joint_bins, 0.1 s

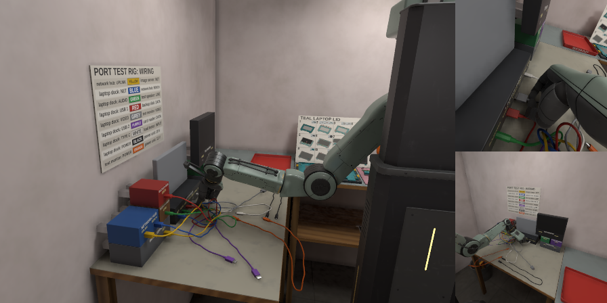R joints -93 30 72 -35 -86 101, 163 676 19, -5 38 -93, 100 -5 -7, 0, tips 20 46 129, 25 64 132, 8 54 76, -13 52 68. Torso joints 614. Base. Camera -871 313 545, 94 23 -27, 24 -97 1

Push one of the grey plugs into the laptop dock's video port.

128 130 125 128 128 131 0 129 132 125 130 124 125 128 128 128 128 128 128 128 128 128 128
